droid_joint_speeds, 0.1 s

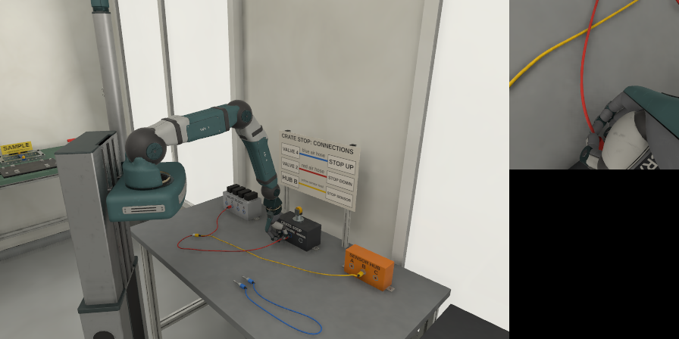R joints -35 75 86 7 -109, 520 278 852, 62 -26 -74, -54 54 -64, 0, tips 18 38 105, 19 53 106, 6 43 70. Torso joints 869. Base. Camera 276 -1020 1625, 9 94 -33, 100 -10 -1

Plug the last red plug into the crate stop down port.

[0.01, 0.09, -0.23, 0.15, -0.01, 1.00, -0.002, 0.013, -0.002, 0.000, 0.000, 0.000, 0.000, 0.002, -0.017, 0.000, 0.000, 0.000, 0.00]
